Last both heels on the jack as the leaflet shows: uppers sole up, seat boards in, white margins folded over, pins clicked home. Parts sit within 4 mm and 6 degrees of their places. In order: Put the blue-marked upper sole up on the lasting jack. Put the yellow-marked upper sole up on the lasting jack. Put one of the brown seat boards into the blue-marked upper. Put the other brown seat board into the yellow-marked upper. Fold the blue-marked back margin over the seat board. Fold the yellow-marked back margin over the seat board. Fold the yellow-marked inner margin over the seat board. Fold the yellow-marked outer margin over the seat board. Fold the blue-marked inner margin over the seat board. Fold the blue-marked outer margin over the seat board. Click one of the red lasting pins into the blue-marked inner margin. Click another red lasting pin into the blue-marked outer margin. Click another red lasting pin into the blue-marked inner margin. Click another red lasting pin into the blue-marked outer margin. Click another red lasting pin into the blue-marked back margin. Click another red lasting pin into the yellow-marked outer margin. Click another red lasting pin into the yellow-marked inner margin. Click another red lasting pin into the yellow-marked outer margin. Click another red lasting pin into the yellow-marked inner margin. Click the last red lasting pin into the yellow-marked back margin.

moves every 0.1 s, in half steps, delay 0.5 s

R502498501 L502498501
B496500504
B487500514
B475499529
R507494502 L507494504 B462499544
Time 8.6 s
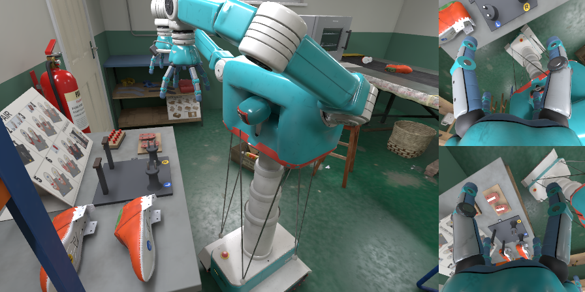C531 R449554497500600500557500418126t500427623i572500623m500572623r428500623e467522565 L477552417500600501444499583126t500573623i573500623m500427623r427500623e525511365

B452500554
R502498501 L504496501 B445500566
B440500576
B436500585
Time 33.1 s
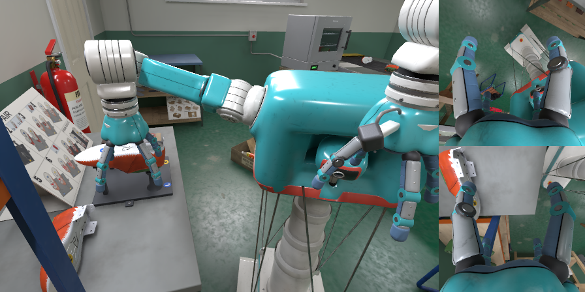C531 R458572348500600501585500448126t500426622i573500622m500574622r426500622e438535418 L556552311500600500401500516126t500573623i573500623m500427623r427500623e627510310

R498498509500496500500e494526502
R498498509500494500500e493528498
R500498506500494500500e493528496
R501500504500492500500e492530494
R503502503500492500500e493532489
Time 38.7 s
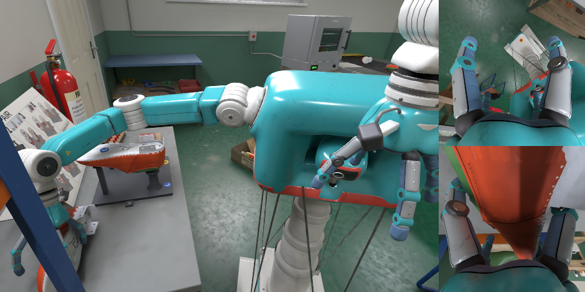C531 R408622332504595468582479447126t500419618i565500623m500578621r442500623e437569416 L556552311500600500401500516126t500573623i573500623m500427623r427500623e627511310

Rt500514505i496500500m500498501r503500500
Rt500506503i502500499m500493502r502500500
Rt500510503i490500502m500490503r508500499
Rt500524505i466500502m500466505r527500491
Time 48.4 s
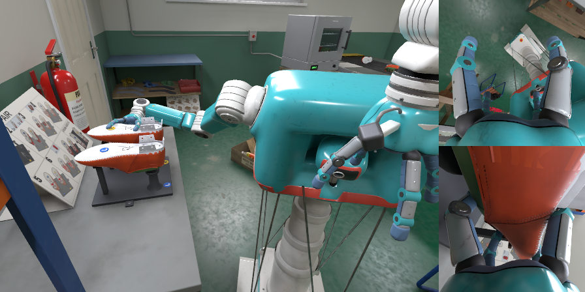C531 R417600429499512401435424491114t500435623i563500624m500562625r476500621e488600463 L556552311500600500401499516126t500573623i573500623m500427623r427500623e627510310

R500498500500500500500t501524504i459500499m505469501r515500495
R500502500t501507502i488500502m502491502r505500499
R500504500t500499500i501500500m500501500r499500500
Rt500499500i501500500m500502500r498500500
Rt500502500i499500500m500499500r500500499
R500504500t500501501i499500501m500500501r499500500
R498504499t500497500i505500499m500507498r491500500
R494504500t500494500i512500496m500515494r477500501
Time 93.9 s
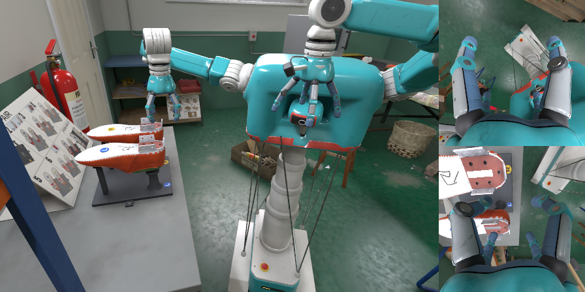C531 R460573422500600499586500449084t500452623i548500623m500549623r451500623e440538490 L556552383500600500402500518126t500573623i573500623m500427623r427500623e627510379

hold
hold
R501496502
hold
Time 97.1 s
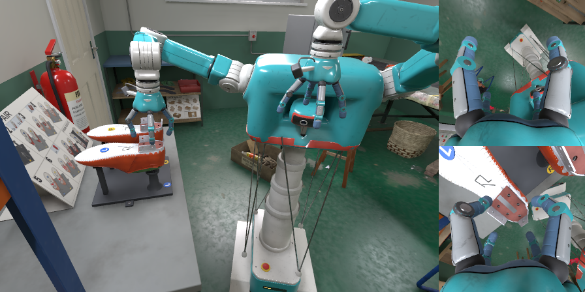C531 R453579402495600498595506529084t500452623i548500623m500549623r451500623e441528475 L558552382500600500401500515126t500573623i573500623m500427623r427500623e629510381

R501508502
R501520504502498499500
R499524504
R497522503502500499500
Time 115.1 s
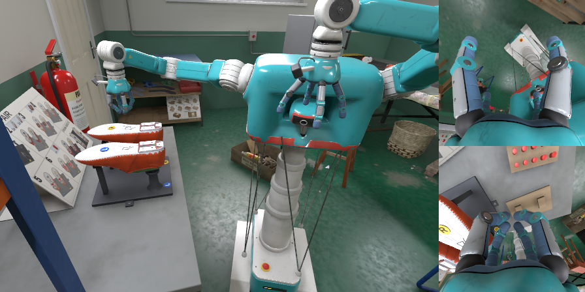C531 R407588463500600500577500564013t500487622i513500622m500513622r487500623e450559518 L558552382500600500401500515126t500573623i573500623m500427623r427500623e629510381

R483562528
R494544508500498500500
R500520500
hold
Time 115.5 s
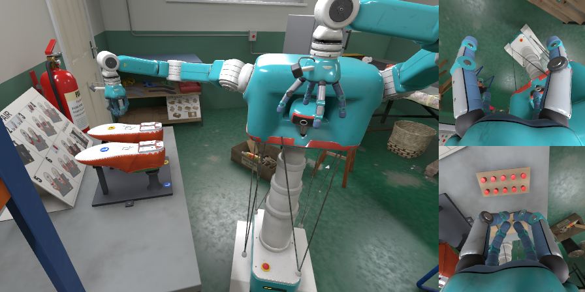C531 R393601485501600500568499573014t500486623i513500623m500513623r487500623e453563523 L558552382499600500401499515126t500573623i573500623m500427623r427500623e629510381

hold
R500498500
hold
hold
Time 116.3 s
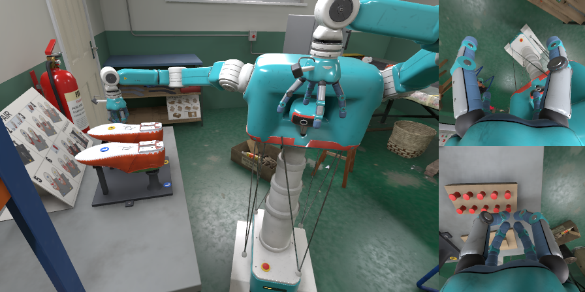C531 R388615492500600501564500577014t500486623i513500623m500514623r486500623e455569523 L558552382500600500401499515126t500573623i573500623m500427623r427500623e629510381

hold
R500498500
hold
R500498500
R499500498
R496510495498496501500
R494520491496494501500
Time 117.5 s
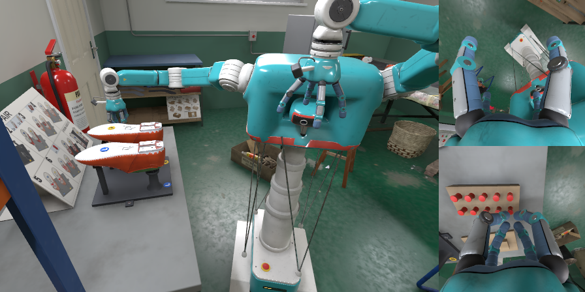C531 R387617491500600500563501578014t500486623i513500623m500514623r486500623e454569522 L558552382500600500401499515126t500573623i573500623m500427623r427500623e629510381

R500500500t500506500i494500500m500494500r505500500
Rt500502500i499500500m500499500r506500500
Rt500506496i490500494m500491494r509500495
Rt500512492i482500488m500482488r517500489
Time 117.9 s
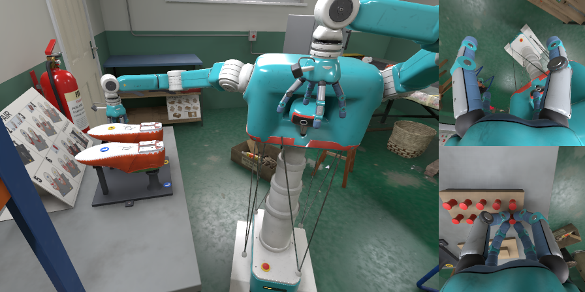C531 R387623490499600499562501579014t500486623i513500623m500514623r486500623e454572521 L558552382500600500401500515126t500573623i573500623m500427623r427500623e629510381

R501494502
R501476502i483500490m500484491
R500458500t500510494
R501452498
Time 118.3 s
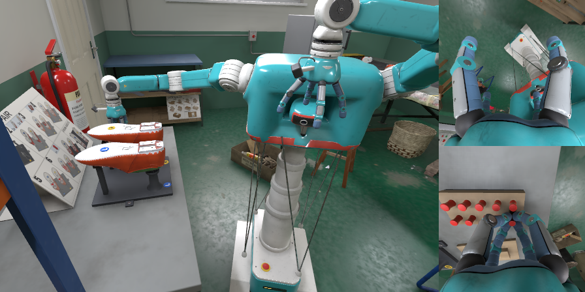C531 R387624490499600499562501578008t500490624i511500625m500512624r490500625e454573521 L558552382500600500401499515126t500573623i573500623m500427623r427500623e629510381

R506454492
R518454476500498500500
R530450459e499490502
R543444437500498500500e498494499
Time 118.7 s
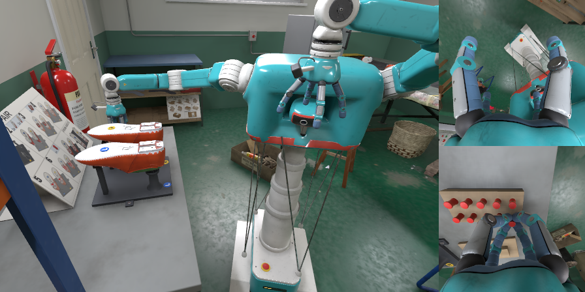C531 R387621490499600499562501578005t500491623i509500623m500510623r491500623e454572521 L558552382500600500401500515126t500573623i573500623m500427623r427500623e629510381

R553438421500496500500
R561438413500496500500
R563440410500496500500t500512493i481500488m500482489r518500488
R562442408500496500500t500511494i482500489m500483490r517500489
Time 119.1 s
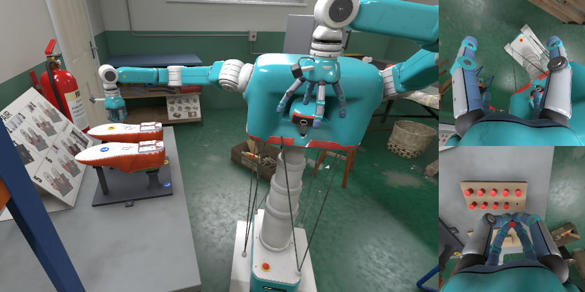C531 R390611486500600499561501579005t500491623i509500623m500510623r491500623e454567522 L558552382500600500401500515126t500573623i573500623m500427623r427500623e629510381

R564442408500494500500t500510494i484500490m500484491r516500490e475468468
R564444408500494500500e471450462
R565446405499494498500e471452454
R565450405498494499500e470460442
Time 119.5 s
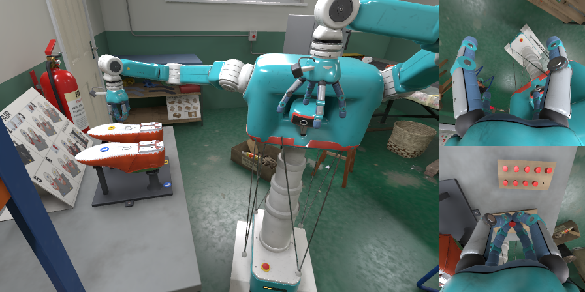C531 R402598469499600499559501581005t500491623i509500623m500510623r491500623e452565521 L558552382500600500401500515126t500573623i573500623m500427623r427500623e629510381

R567450403498494499500e473452439
R567454405499496498500e475450432
R567456403499496498500e480446425
R568460401498494501500e486438419
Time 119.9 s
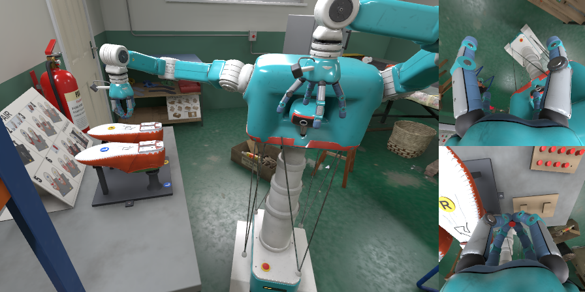C531 R416587449499600500556500583005t500491623i509500623m500510623r491500623e447558514 L558552382500600500401500515126t500573623i573500623m500427623r427500623e629510381

R571466402500494500500t500511494i482500489m501483490r517500489
R569474403499494498500
R564486408t500510494i484500490m501484491r516500490
R555508427498498499500t500511494i482500489m501483490r517500489
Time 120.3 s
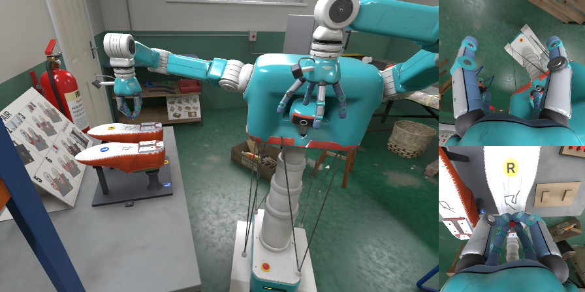C531 R429578431500600500553500585005t500491623i509500623m500510623r491500623e441548500 L558552382500600500401500515126t500573623i573500623m500427623r427500623e629510381

R540526448498498501500t500512493i480500488m501481489r519500488
R522534473500498500500t500514492i478500486m501479487r521500486
R508530492t500510494i484500490m501484491r516500490
R500518500m501484491
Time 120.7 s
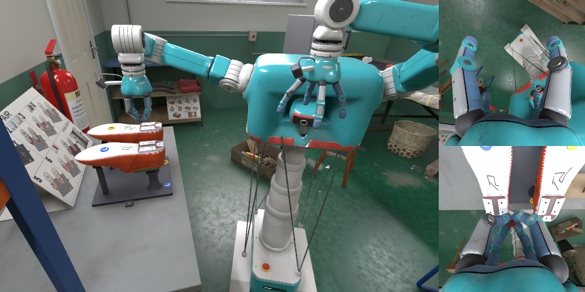C531 R446570407500600500549500587005t500491623i509500623m500510623r491500623e440533482 L558552382500600500401500515126t500573623i573500623m500427623r427500623e629510381

Rm501484491
Rm501484491
hold
hold
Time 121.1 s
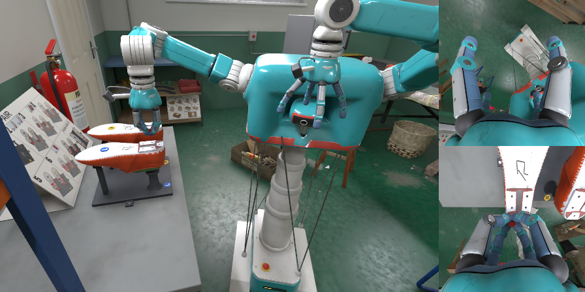C531 R454575398500600500549500587005t500491623i509500623m500510623r491500623e442524470 L558552382500600500401500515126t500573623i573500623m500427623r427500623e629510381

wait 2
R501500502
R502504501
R503508503
R501510504
R501510502
R502510501498498499500
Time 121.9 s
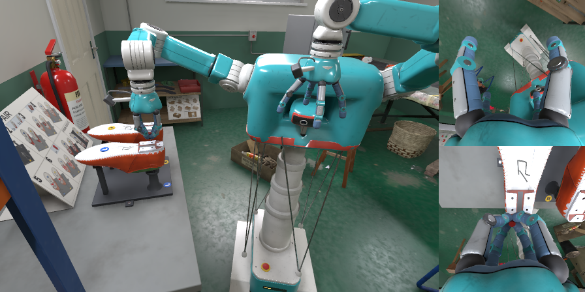C531 R453578397500600500549500587005t500491623i509500623m500510623r491500623e442524470 L558552382500600500401500515126t500573623i573500623m500427623r427500623e629510381

R502508501
R501508502500500500500
R501508502
R500510500
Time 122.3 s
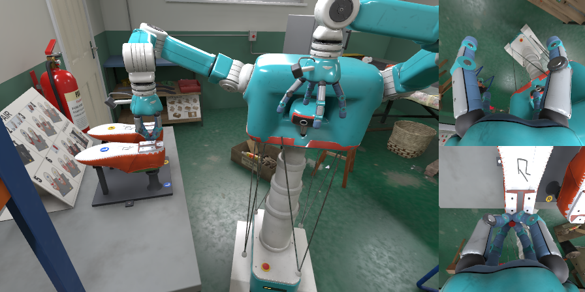C531 R454580398500600500549500587005t500491623i509500623m500510623r491500623e442525470 L558552382500600500401500515126t500573623i573500623m500427623r427500623e629510381

R501510502
R501508502
R501510502t500511493i482501489m501482489r518501488
R501512502t500513492i480501487m501480487r520501486
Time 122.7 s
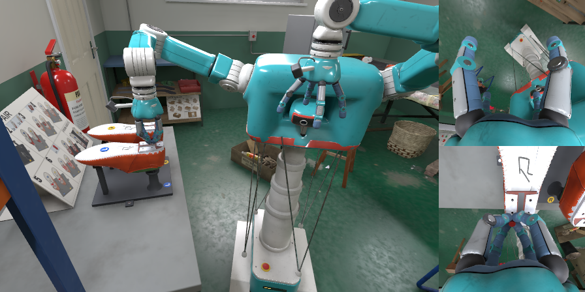C531 R454582398500600499548500588005t500491623i509500623m500510623r491500623e442525471 L558552382500600500401500515126t500573623i573500623m500427623r427500623e629510381

R501514504t500514491i478501485m501478485r522501484
R501516504i478501485m501478485r522501485
R501518504t500514492i478501486m501478486
Ri478501486m501479486r521501486
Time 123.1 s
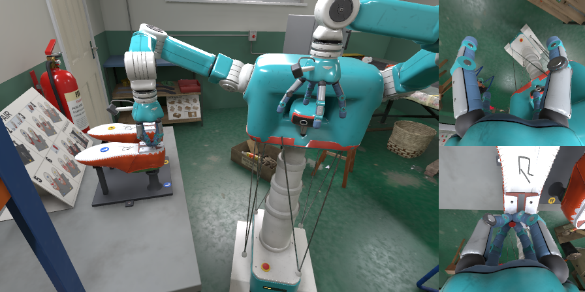C531 R454584398500600499548500588005t500491623i509500623m500510623r491500623e442525470 L558552382500600500401499515126t500573623i573500623m500427623r427500623e629510381

R500516506i478501486m501479486r521501486
Ri478501486m501479487r521501486
Ri478501486m501479487
R500508506t500512493i481501488m501482489r519501488
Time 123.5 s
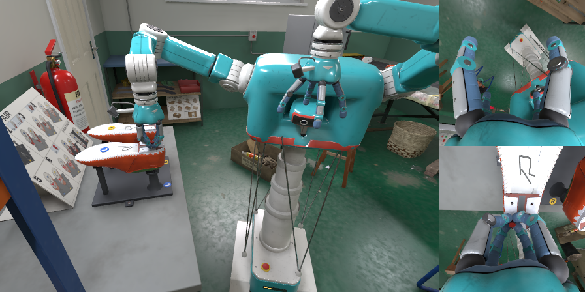C531 R454586397500600499548501588005t500492622i509500622m500510622r491500622e442525470 L558552382499600500401499515126t500573623i573500623m500427623r427500623e629510381

R500504506t500505497i492500496m501492496r508500496
R500498506t500499500i501500500m500501500r499500500
R502496506t500498500i502500500m500502500r498500500
Rt500498500i502500500m500502500r498500500
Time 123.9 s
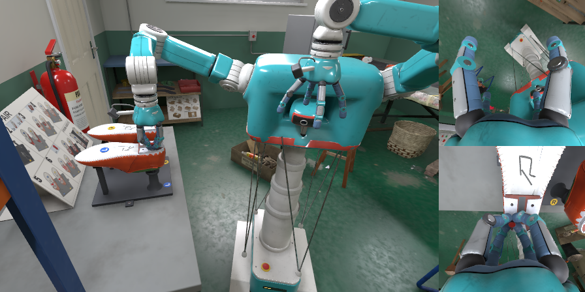C531 R454587397500600499548501588005t500491622i509500623m500509622r491500622e442525470 L558552382500600500401499515126t500573623i573500623m500427623r427500623e629510381

hold
R501496502
R499476502
R495454505
R483452523
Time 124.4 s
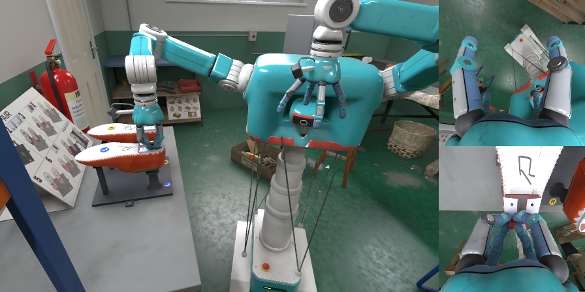C531 R454586398500600500548500588009t500489623i511500623m500511623r489500623e442525470 L558552382500600500401500515126t500573623i573500623m500427623r427500623e629510381

R466464549500502500500t500499500i501500500m500501500r499500500
R444478575500504500500
R430490594500506500500r499500500
R423502604500506500500t500499500i501500500r499500500
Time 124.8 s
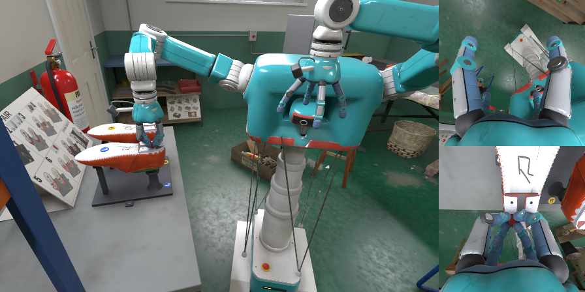C531 R454583398500600500548500588011t500488623i512500623m500512623r488500623e442525471 L558552382500600500401500515126t500573623i573500623m500427623r427500623e629510381

R422510608502506501500
R422516608502506501500e516560583
R424520608502506501500e523540579
R423522606502506501500e528532573
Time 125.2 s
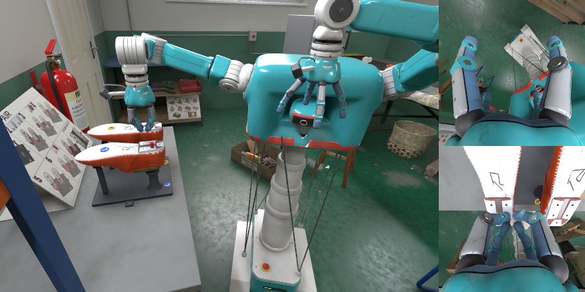C531 R445577410500600499550500587012t500487623i513500623m500513623r487500623e440532481 L558552382500600500401499515126t500573623i573500623m500427623r427500623e629510381

R423526604500506500500
R424532603502506499500
R426534603502506501500
R428540600501506502500
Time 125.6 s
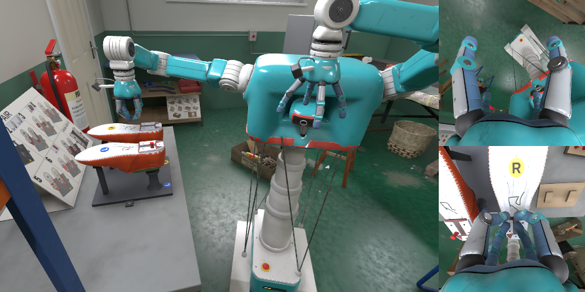C531 R430579429501600499553500585013t500487623i514500623m500513623r487500623e440550499 L558552382500600500401500515126t500573623i573500623m500427623r427500623e629510381

R429546598500506500500
R433556595502506499500
R435566590
R447572572501504502500e505530503
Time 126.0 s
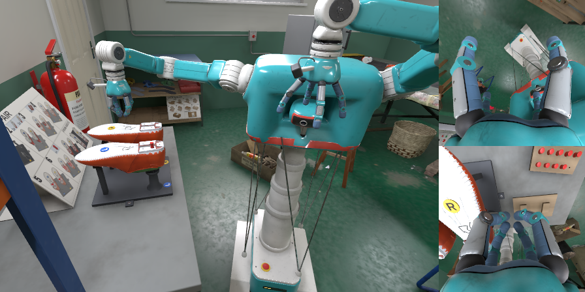C531 R410586454501600500557500582013t500487623i514500623m500513623r487500623e446557513 L558552382500600500401500515126t500573623i573500623m500427623r427500623e629510381

R462576552e506540498
R481564528
R494546510500500500500
R500524500
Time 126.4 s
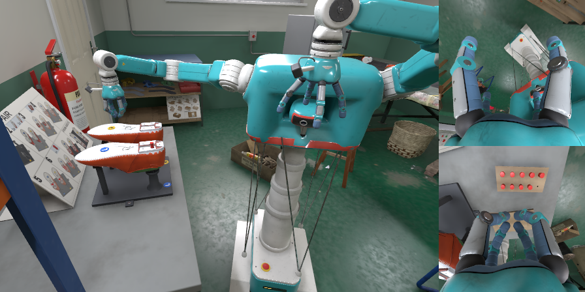C531 R395598475501600500561500580013t500487623i514500623m500513623r487500623e451561520 L558552382500600500401499515126t500573623i573500623m500427623r427500623e629510381

hold
hold
hold
hold
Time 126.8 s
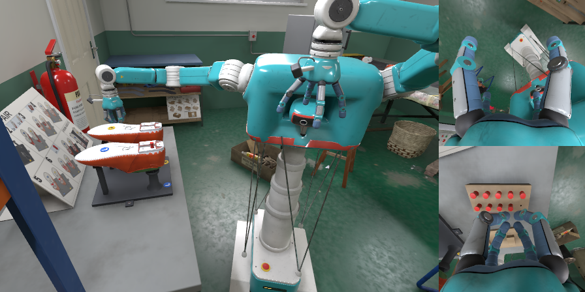C531 R387613485500600500562500579013t500487623i514500623m500513623r487500623e452567520 L558552382500600500401499515126t500573623i573500623m500427623r427500623e629510381

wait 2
R499510498
R501522496499500502500
R501530498
R500530500
R500524500
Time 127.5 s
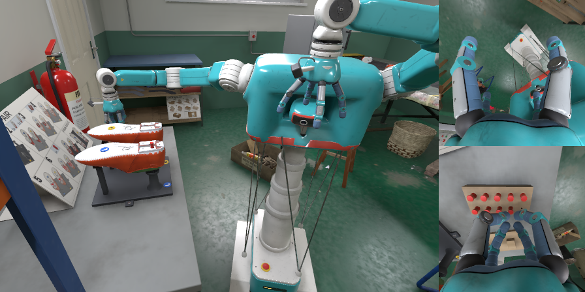C531 R387615485500600500562500579013t500487623i514500623m500513623r487500623e452569520 L558552382500600500401500515126t500573623i573500623m500427623r427500623e629510381

R500516500t500503500i496500500m500496500r503500500
R500508500t500504500i495500500r504500500
Rt500504500i495500500m500495500r504500500
Rt500501500m500499500r505500500
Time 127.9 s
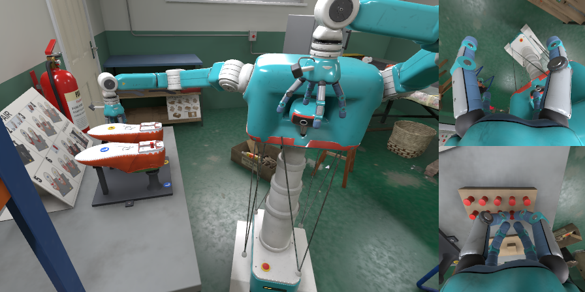C531 R387620484499600499562501578013t500487623i514500623m500513623r487500623e453571520 L558552382500600500401500515126t500573623i573500623m500427623r427500623e629510381

Rt500503498i494500497m500494497r505500497
Rt500509495i486500491m500486491r513500492
Rt500514491i478500485m500479486r520500486
Rt500514491i478500485m500478486r521500486
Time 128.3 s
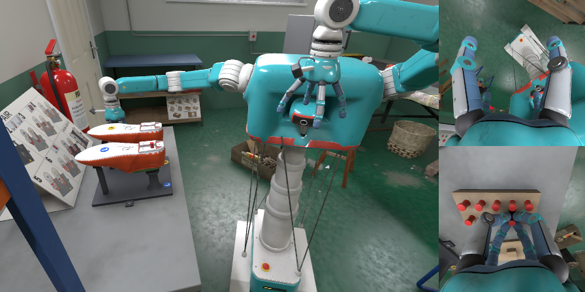C531 R387624484499600499562501579009t500489623i511500624m500511623r489500623e453573519 L558552382500600500401500515126t500573623i573500623m500427623r427500623e629510381

R500494500m500479486
R500474500
R500454500
R503450497
R508452492
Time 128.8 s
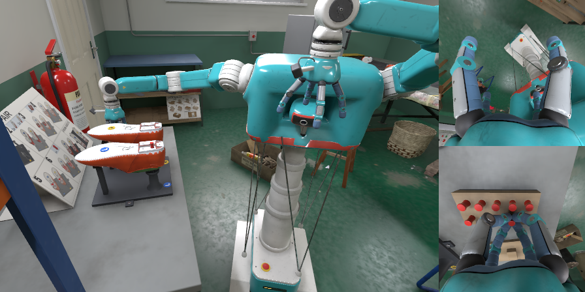C531 R387624484499600499562501578005t500490622i509500623m500509622r491500622e453573519 L558552382500600500401500515126t500573623i573500623m500427623r427500623e629510381

R522450473
R537444455500498500500
R551436434500496500500e495492495
R561430421500496500500e491490490
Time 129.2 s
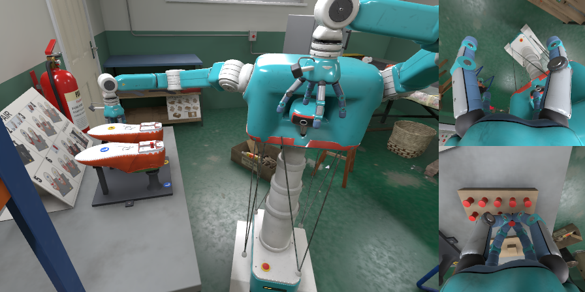C531 R387619484499600499562501578005t500491622i509500623m500509622r491500622e453570520 L558552382500600500401500515126t500573623i573500623m500427623r427500623e629510381

R566430414500496500500
R570434413499494498500
R571434410499494498500e478460473
R570436408500494500500e474448466
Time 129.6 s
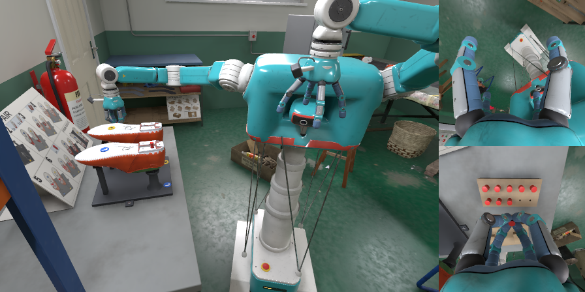C531 R392608478499600499561501579005t500491622i509500623m500509622r491500622e452566521 L558552382500600500401500515126t500573623i573500623m500427623r427500623e629510381

R570440408500494500500e473450455
R572446408499494498500
R574446405499494498500
R574450407499492498500
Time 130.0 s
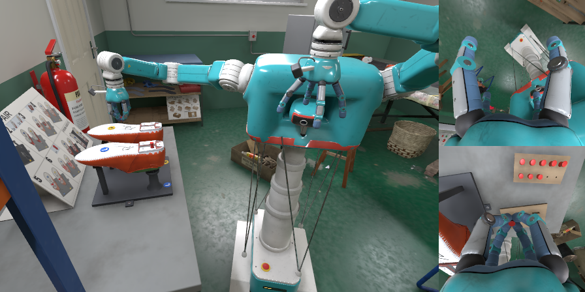C531 R407594460499600499558501581005t500491622i509500623m500509622r491500622e449563517 L558552382500600500401500515126t500573623i573500623m500427623r427500623e629510381

R576454405
R577462402498494499500
R574476405498494501500
R568490415500494500500
